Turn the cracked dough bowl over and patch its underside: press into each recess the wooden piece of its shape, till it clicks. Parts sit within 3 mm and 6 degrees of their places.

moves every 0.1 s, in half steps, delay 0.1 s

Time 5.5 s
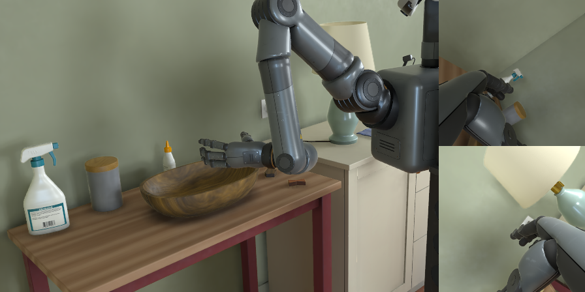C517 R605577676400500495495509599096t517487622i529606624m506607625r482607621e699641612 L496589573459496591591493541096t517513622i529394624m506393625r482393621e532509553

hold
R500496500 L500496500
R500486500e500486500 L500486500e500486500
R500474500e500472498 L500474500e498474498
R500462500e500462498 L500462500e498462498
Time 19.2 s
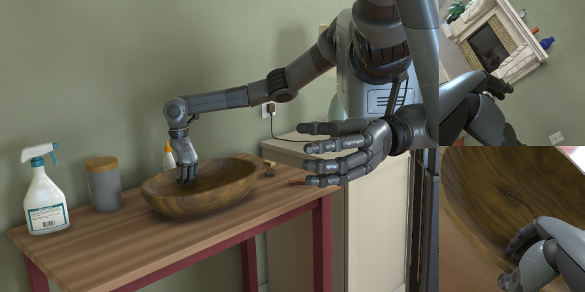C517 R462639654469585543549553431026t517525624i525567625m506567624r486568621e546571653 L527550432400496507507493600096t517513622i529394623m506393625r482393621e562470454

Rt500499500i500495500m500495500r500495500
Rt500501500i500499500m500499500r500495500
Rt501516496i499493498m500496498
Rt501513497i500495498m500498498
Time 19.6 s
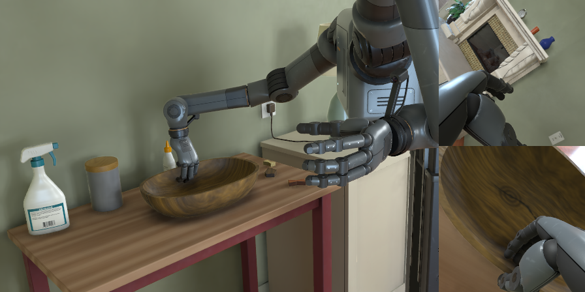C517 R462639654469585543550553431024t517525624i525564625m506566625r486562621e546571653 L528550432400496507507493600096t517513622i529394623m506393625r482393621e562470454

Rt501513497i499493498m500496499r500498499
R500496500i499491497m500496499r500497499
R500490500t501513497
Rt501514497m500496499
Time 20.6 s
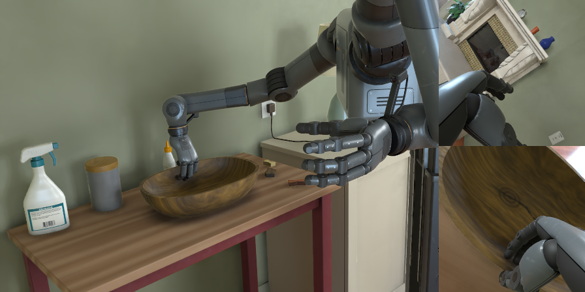C517 R462638655470586542550551430019t517528623i525563624m506564623r486560620e545571653 L527550432400496507507493600096t517513622i529394623m506393625r482393621e562470454

Rt502520494i499488496
Rt502521494
Rt502522493i499487496
hold
R500498498t502524492i499486495m500495499r500497499
R502492498508500504500
R502482496514500509500t502526491i499485494
R502474496516500511500
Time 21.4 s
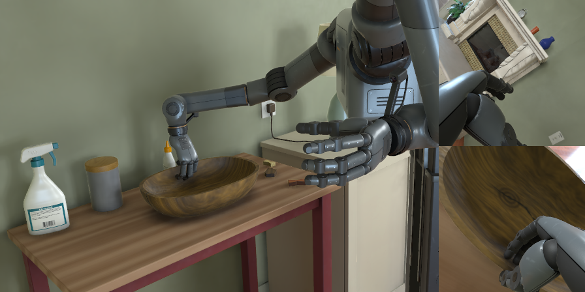C517 R462636654470585543550553431018t517529623i525562624m506564624r486560620e546571654 L527550432400496507507493600096t517513622i529394623m506393625r482393621e562470454

R502470496517500513500t503527490i499484494m500494498
R502462498519502515500
R502456498523502517500t503527489i499482493m500492497r500496499
R500448498525500517500e519496519
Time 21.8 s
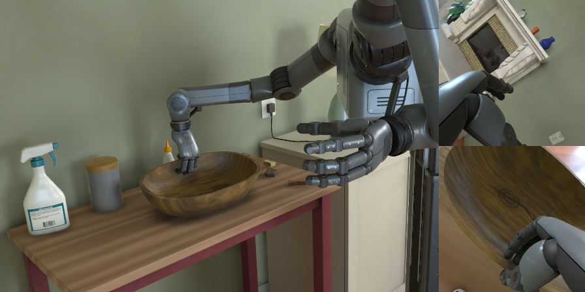C517 R463630653464579550546561436017t517531623i525563624m506564624r486560621e549570657 L528550432400496507507493600096t517513622i529394623m506393625r482393621e562470454

R504444498527500519500t503527489i498481492m500491497r500495498
R504440498529502521500 L500500500
R504442496529502521500t503526489i498480491r500495498
R504446494529500521500
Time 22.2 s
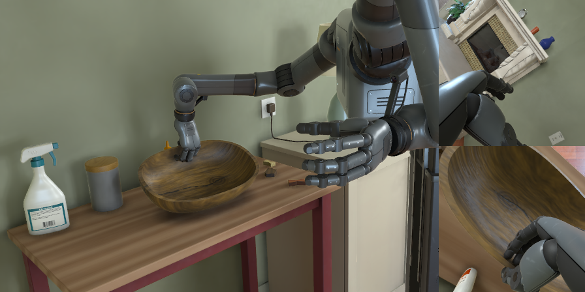C517 R463616653455563563536578449011t517535621i525562624m506563624r486559620e553568662 L527550432400496507507493600096t517513622i529394623m506393625r482393621e562470454

R502450494531500521500t503526489i498480492m500492497
R502456492531500521500t504528488i498479491m500490496r500496499e501478514
R502458494529500521500t504529487i498478491e497468518
R504462496529500521500e493464518
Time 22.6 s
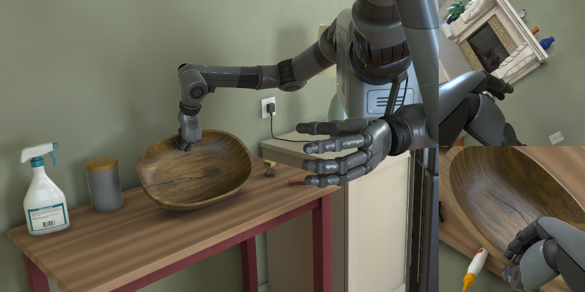C517 R464606652448542574525591466008t517536622i525560623m506561624r486558620e554563666 L527550432400496507507493600096t517513622i529394623m506393625r482393621e562470454

R504466494529500521500r500495498e491464514
R504470494529500521500e488466509
R504474494529500521500e486468505
R506478494529502521500e484470503
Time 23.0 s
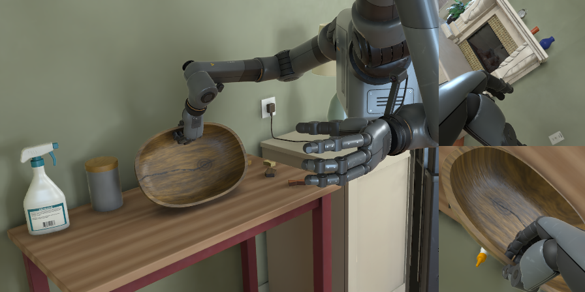C517 R465599651443519580511598485006t517537622i525559624m506560623r486557620e552556668 L527550432400496507507493600096t517513622i529394623m506393625r482393621e562470454

R504476494527500521500e482472499
R502480496527500519500e478472497
R502484496527500519500e468460493
R502488496527500519500e457440488
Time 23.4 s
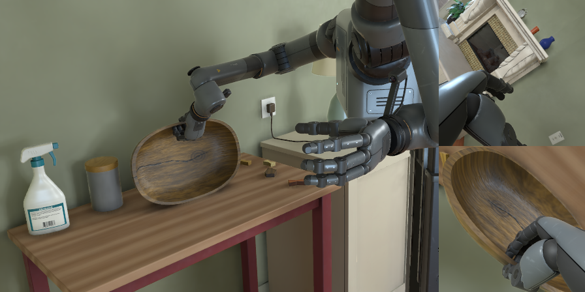C517 R465595650442498581499600501005t517538622i525559624m506560623r486558620e549551668 L527550432400496507507493600096t517513622i529394623m506393625r482393621e562470454

R502490498525500519500t504529486i498477490m500489497r500494498e449434478
R502490502521502517500e457444478
R500488502515500513500e471462483
Re484480489
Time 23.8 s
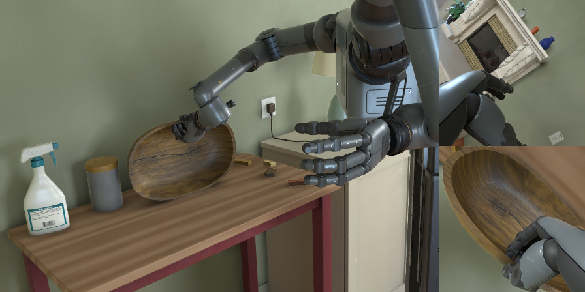C517 R465593650444476579486597520005t517538622i525558624m506559624r487557620e539538664 L527550432400496507507493600096t517513622i529394623m506393625r482393621e562470454

R502492500504500502500
hold
hold
R502494498
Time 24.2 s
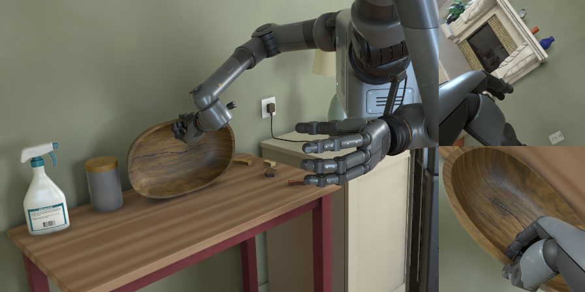C517 R465593650444474579486597521005t516537622i524558624m506559624r487557620e538537663 L527550433400496507507493600096t517513622i529394623m506393625r482393621e562470454

R502498498e494500494
R502502496e490496492
R502504496e488494489
R504506498e489498487
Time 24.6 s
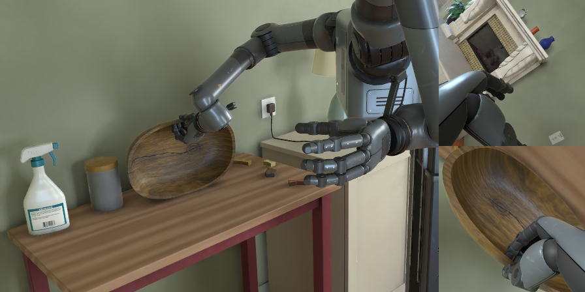C517 R465594649444474579486597522005t516537622i524558624m506559624r487557620e537536662 L527550432400496507507493600096t517513622i529394623m506393625r482393621e562470454

R504506498e490494492
R502494498500500500500t506531484m500490495e502500502
R500494500500500500500
hold
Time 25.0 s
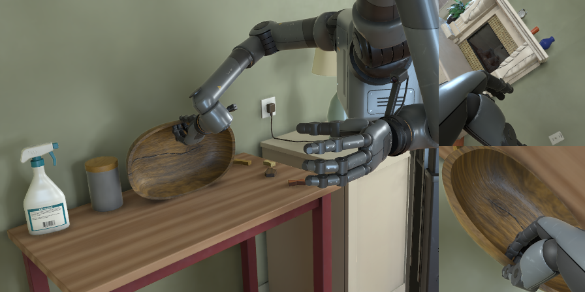C517 R466594649444475579486597521004t517537622i524557624m506559624r487556620e536535662 L528550432400496507507493600096t517513622i529394623m506393625r482393621e562470454

hold
hold
hold
R510492490508500506500e490498490
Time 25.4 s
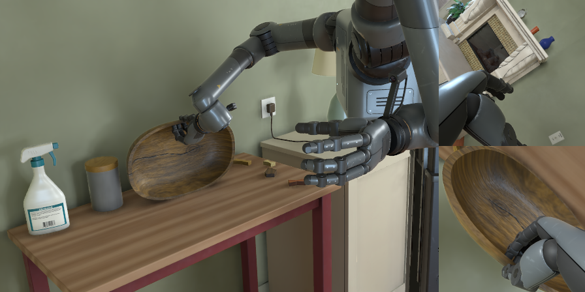C517 R466594649444475579486597521005t517537622i524557624m506559624r487556619e537535662 L527550432400496507507493600096t517513622i529394623m506393625r482393621e562470454

R519490479510500508500e481490481
R528492461508500508500e469480471
R539498446e464480462
R547502436e458480450
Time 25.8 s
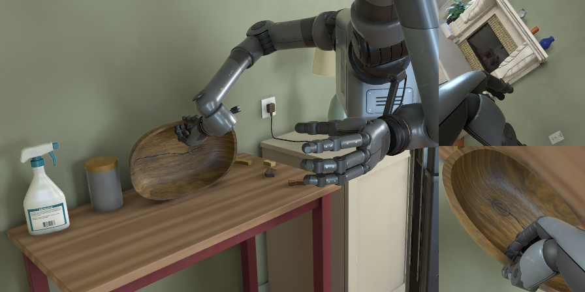C517 R470594644445470578483595524005t517537622i524557624m506559624r487556619e531532657 L527550433400496507507493600096t517513622i529394623m506393625r482393621e562470454

R551510430e453482438
R553522426e449488426
R553536426498500498500t504523490i499483492m500494497r500497499e454498420
R551544432496502496500t501508498i500495498m500499500r500499500e461508424
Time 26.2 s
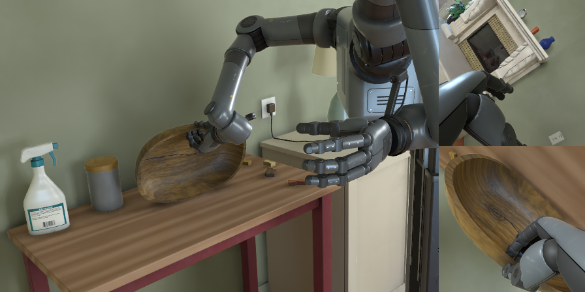C517 R480596629445468577481595525003t517537622i524556624m506556623r487556620e521529642 L528550432400496507507493600096t517513622i529394623m506393625r482393621e562470454

R547550440494502496500t500501500i500502501m500503501r500501500e469516427
R538550452494500496500t500501499i500504501m500504501r500502500e475512429
R532546461494500496500t501502499i500505501m500505501r500503500e481508435
R525542471494502496500t501503498i500504500m500504500r500503500e487508443
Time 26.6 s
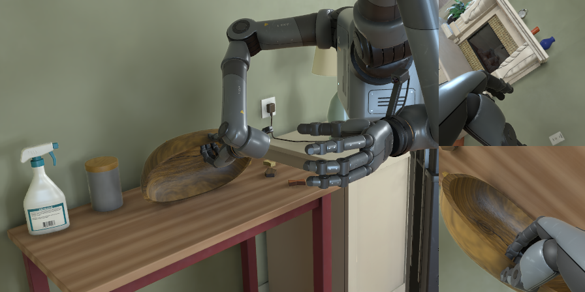C517 R489605615444471578483596523012t516529624i524557624m506559623r487557619e516531627 L528550432400496507507493600096t517513622i529394623m506393625r482393621e562470454

R521538477494502494500t501501498i501506500m500506500r499506500e492510458
R515530481t501495499i501512501m500511501r499511501e495510474
R515526483494500494500t501488500i501516501m500516501r499512501
R515524483t501482500i502518500m500518501r499514501
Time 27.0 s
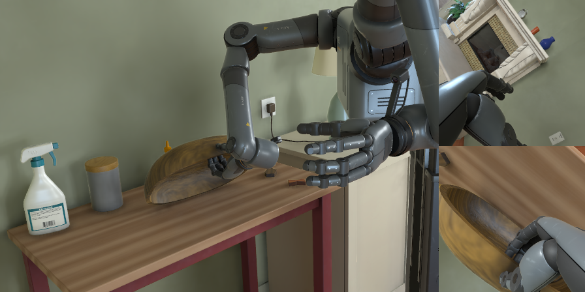C517 R493611610444475579485597520027t517525623i525568625m506569624r486566620e514534620 L528550432400496507507493600096t517513622i529394623m506393625r482393621e562470454

R515518483494500496500t500482500i502518499m500518500r498518501
R515518483494500496500t500483500i502522499m500518500r498522499
R513520483492500494500t500483501i502520499m500518500r498522500
R511522486490500492500t500485500i502521496m500514500
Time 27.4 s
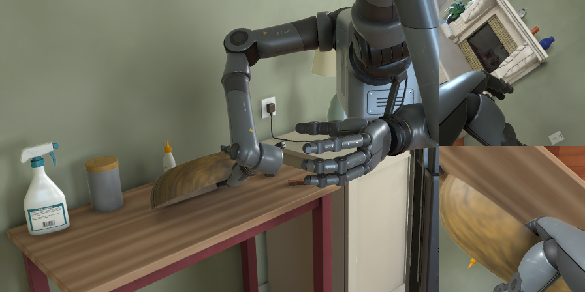C517 R496616606444479580488598517075t517503623i528596624m506592625r484590621e515537618 L527550432400496507507493600096t517513622i529394623m506393625r482393621e562470454

R508524490488500491500r499508500
R508532492486500489500i500505498r500504500
R506538492484500489500t500498499i500498500m500503500r500505500
R506540492483500487500t500496499i500497501m500504500r499506500
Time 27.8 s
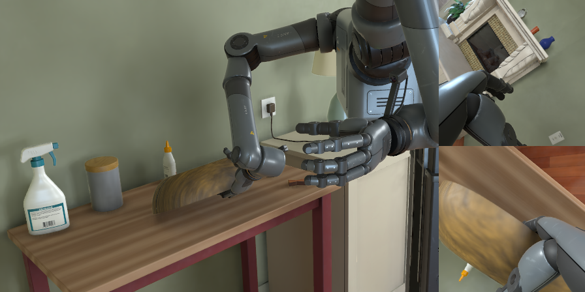C517 R498622604443488581493599509096t517491623i530613620m506603625r483601621e515540619 L527550432400496507507493600096t517513622i529394623m506393625r482393621e562470454

R504540494483500487500i499494503r500504500
R502540498483500487500i499492503r500503500
R500538500484500489500i499490504r500501500
R500530500486500489500i499491503r500499500
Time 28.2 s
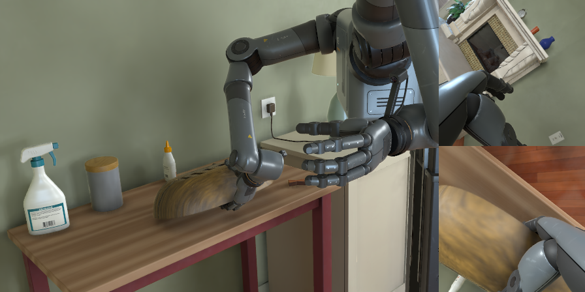C517 R499633603443504582502600496096t517487622i529607623m506607625r482608621e516544623 L527550432400496507507493600096t517513622i529394623m506393625r482393621e562470454

R504522496486500489500i499491503r500499500
R506514490488500491500i499492502
R509510488490500494500
R509504488488500493500
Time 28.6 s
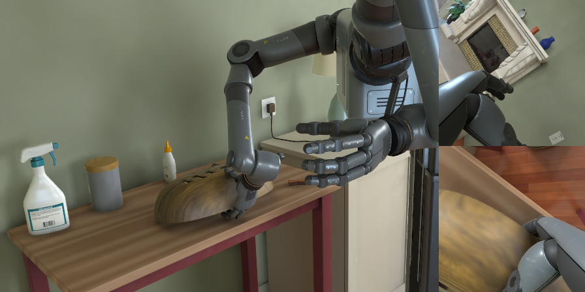C517 R500638602443514581508599488096t517485621i528599625m506606625r482607621e517545625 L527550432400496507507493600096t517513622i529394623m506393625r482393621e562470454

R508502490486498491500t500503501i499495501m500502499
R506502492485498487500i500496501m500504499
R504502494483500485500t500503501
R504502496481500485500m500506499
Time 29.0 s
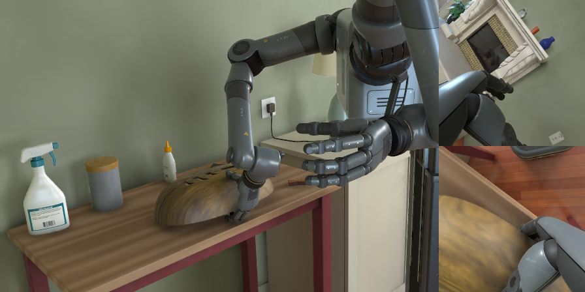C517 R501639599444525579514597479096t517486621i528598625m506603625r482607621e518544629 L527550432400496507507493600096t517513622i529394623m506393625r482393621e562470454

R504502494481500485500t500503501
R506500494483500487500i499494501m500507498
R509498488486500489500t500505501m500507498
R515492481492500494500i499493502m500507498
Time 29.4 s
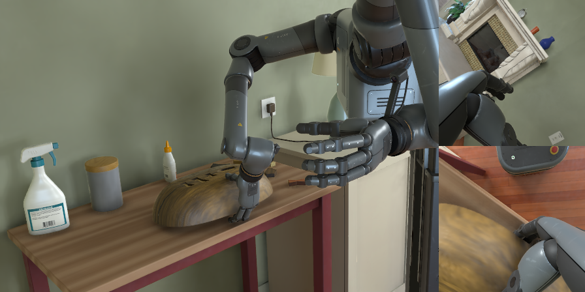C517 R502640598447540575523592467096t517486621i528599625m506605625r482607621e520542635 L527550432400496507507493600096t517513622i529394623m506393625r482393621e562470454

R519484473t500504501
R515460477498506502500t500500501m500504499
R503436484496514506500t500498500i499494501m500498501e496464504
R488426493492522508500t500497499i501509498m500496501
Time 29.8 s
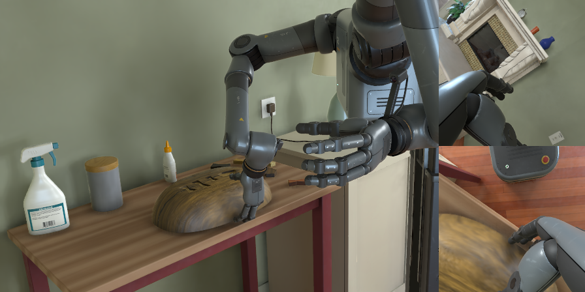C517 R505634593450543575522590463096t517489622i528593627m506612623r482607621e519538635 L527550432400496507507493600096t517513622i529394623m506393625r482393621e562470454

R472424497490526510500i501513497
R460432502489530512500
R450442506489530514500i500505498
R446448507489530514500
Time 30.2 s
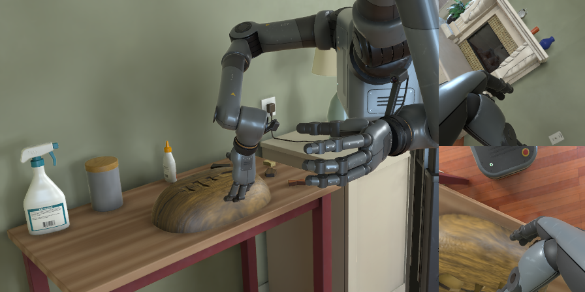C517 R499618593462546580507588453096t517487621i529605624m506608624r482607621e520531640 L527550432400496507507493600096t517513622i529394623m506393625r482393621e562470454

R448450510489530512500
R451456510491528512500
R458462506494524510500
R470472505494516508500
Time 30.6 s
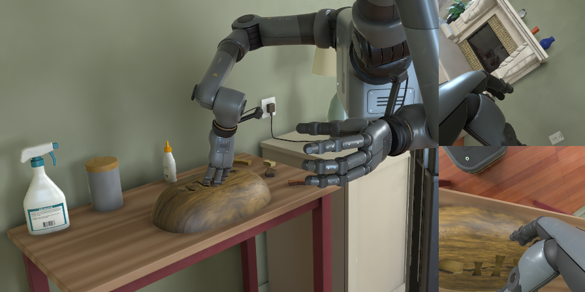C517 R489608595475549584488584447096t517487621i529603625m506608624r482607621e522527643 L527550432400496507507493600096t517513622i529394623m506393625r482393621e562470454

R480480503496510506500
R490490502
R498498502500502502500
hold
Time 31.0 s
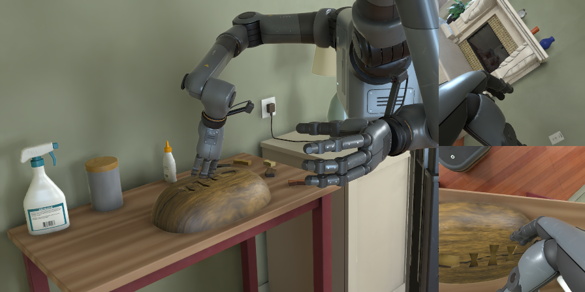C517 R485605596479550584482582446096t517487621i529603625m506608624r482607621e522526644 L527550432400496507507493600096t517513622i529394623m506393625r482393621e562470454

hold
R500500500
Rm500493501r500498500
Ri500503499m500467495r502480501
Rm500444474r504449488
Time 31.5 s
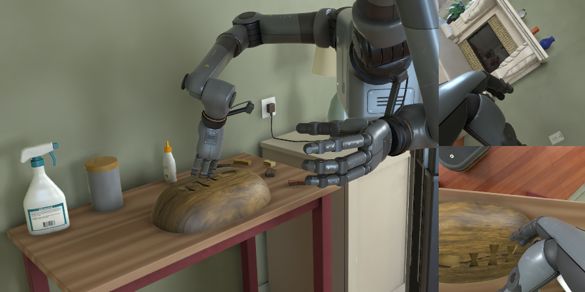C517 R485605596479550584481582446096t517487621i529603625m506595624r483600622e522526644 L527550432400496507507493600096t517513622i529394623m506393625r482393621e562470454

Rm500449458r505439459
Rm500473462r503459450
hold
Rm500498492
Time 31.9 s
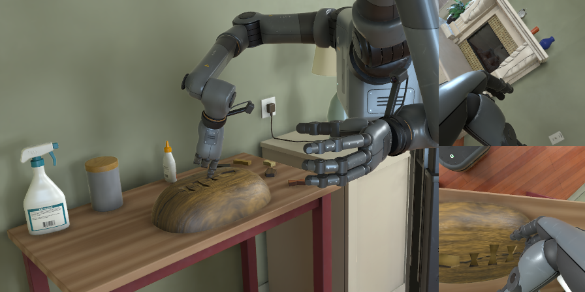C517 R485605596479550584481582446071t517487622i529604624m506544580r487540574e522526644 L527550432400496507507493600096t517513622i529394623m506393625r482393621e562470454

Rm500499495r500500494
Rm500500496r500500496
hold
hold
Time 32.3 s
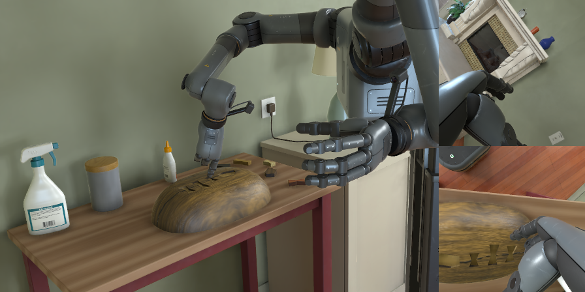C517 R485605596479550584481582446071t517487622i529604624m506544575r487540567e522526644 L527550432400496507507493600096t517513622i529394623m506393625r482393621e562470454

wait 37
R506494502498496498500t500512502i499495501
R512490507496490496500t500517501i499489501
R521492515494482496500t500517496i499490500
R529496523492474496500t500513490i499492499e530480545
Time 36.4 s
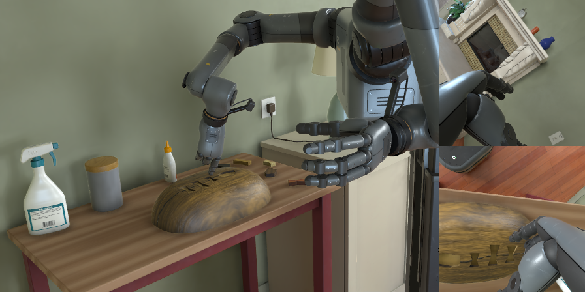C517 R486604596477552583485582445057t517497623i528598626m506544575r487540567e523525646 L527550432400496507507493600096t517513622i529394623m506393625r482393621e562470454

R535498528490468494500t500512486i499492493
R539498530490466492500t500511489i499489487
R541500530490466492500t500511494i499489485
R539500530490466490500t500510498i499490491
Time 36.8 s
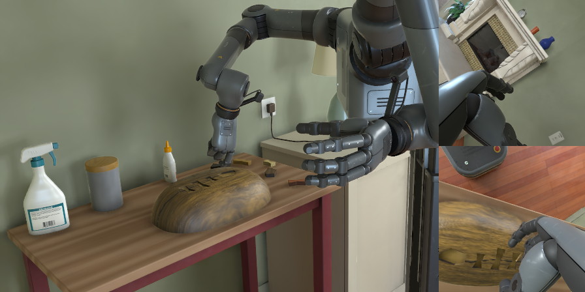C517 R494604602460559570504578437029t517517609i527581615m506544575r487540567e534521660 L527550432400496507507493600096t517513622i529394623m506393625r482393621e562470454

R537502530492464490500t500505499i499490496
R537506530494464490500t500503500
R537510530499466488500i499494500
R537512530501466488500t501500500
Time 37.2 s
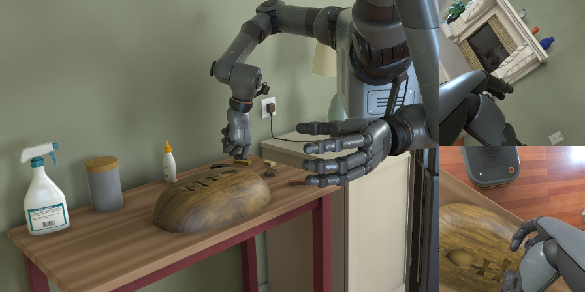C517 R501605607449565556524574437017t517523608i526570609m506544575r487540567e543519667 L527550432400496507507493600096t517513622i529394623m506393625r482393621e562470454

R535514530503464486500t500501500i500498500
R535516528503464486500t500498499i500498499e535492518
R535518526505466486500t500503499i500495498m500500498r500501498e527490513
R533518526507466486500t500500499i500499500m500499500r500500499
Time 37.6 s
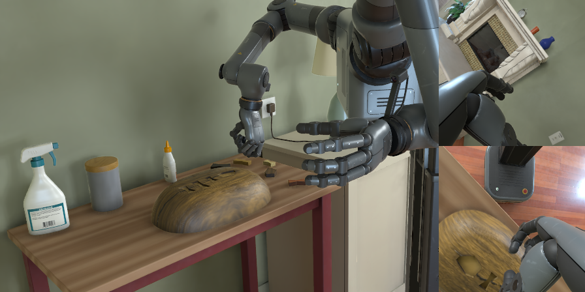C517 R509608613442570541549570448015t517524607i526566609m506544575r487540567e554517674 L527550432400496507507493600096t517513622i529394623m506393625r482393621e562470454

R531520525509466486500t500504499i500497499m500500499r500500499
R531522527511466488500t500500501i500503501m500500501r500500501
R531524525511466488500t500500501
R531524525511466486500
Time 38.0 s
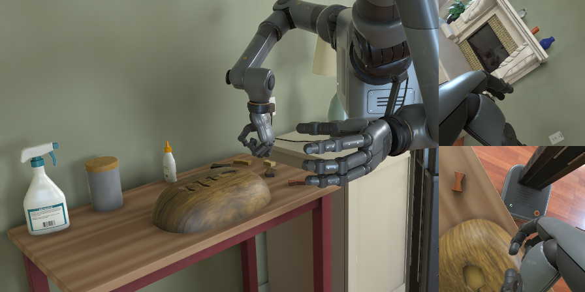C517 R516613618440574530566568468012t517526607i526565609m506544574r487540567e558517676 L527550432400496507507493600096t517513622i529394623m506393625r482393621e562470454

R531524525513468487500
R531524525513468487500
R531524523511466486500
R531522523511466486500
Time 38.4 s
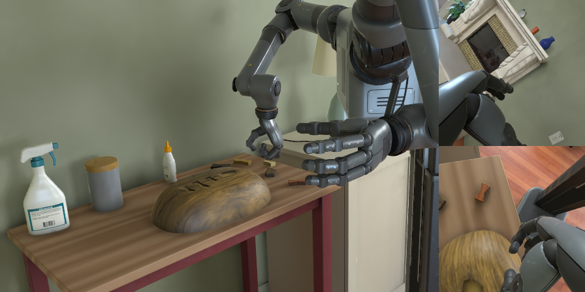C517 R523618623441578521578562492013t517526608i526567609m506544575r487540567e560518676 L527550432400496507507493600096t517513622i529394623m506393625r482393621e562470454

R531522525513468487500
R531524525513468489500
R529524525511466488500e498502498
R529522523511466486500
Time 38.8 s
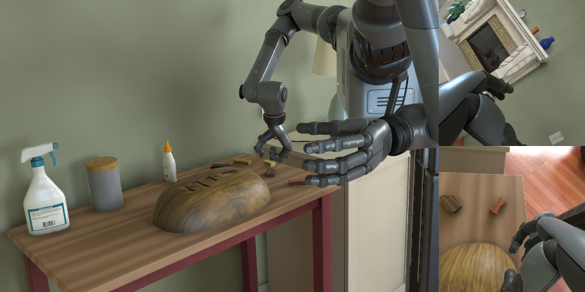C517 R529623628443581515582555514013t517526608i526567609m506544575r487540567e560519677 L527550432400496507507493600096t517513622i529394623m506393625r482393621e562470454

R529522523511468486500
R531524523511468486500
R531524525513466487500
R531524523513466487500
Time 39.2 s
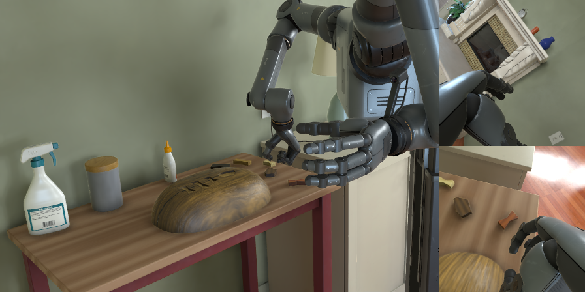C517 R536629633450586507580543542013t517526608i526567609m506544575r487540567e560521677 L527550432400496507507493600096t517513622i529394623m506393625r482393621e562470454

R529522523511466486500
R529522523511468488500
R529522523511468488500
R529524523513466487500
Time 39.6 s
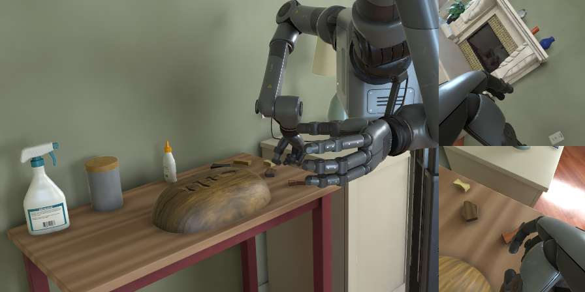C517 R543634638457590502570532564013t517526608i526567609m506544575r487540567e560523677 L527550432400496507507493600096t517513622i529394623m506393625r482393621e562470454

R529524523513466487500e482512493
R529524523511468486500e484512493
R529522523511468486500e488512495
R531522523511466486500e484518491
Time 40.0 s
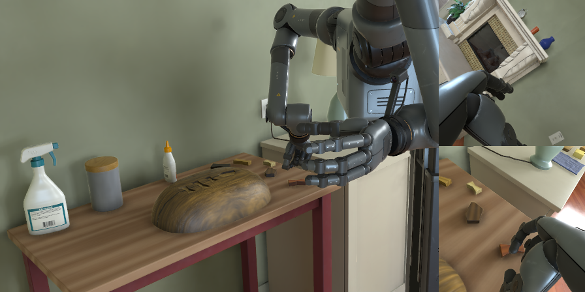C517 R550639643466594500554519582013t517526608i526567609m506544575r487540567e557525676 L527550432400496507507493600096t517513622i529394623m506393625r482393621e562470454

R529524523513466489500
R529524523513468489500
R527522521511470488500
R523518517509474488500
